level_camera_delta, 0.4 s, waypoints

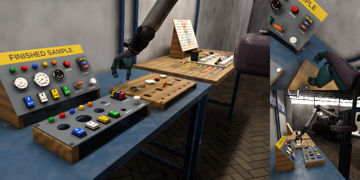R -53 272 967, 0 100 0, -83 0 56, 54, tips 15 12 124, 24 81 125, 6 81 125, -10 40 66, -21 40 59. Base. Camera 335, 1 33 94, 100 -4 0

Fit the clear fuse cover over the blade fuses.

R499534500t500500500i500500500m500501500r500500500l500500500 B500500500
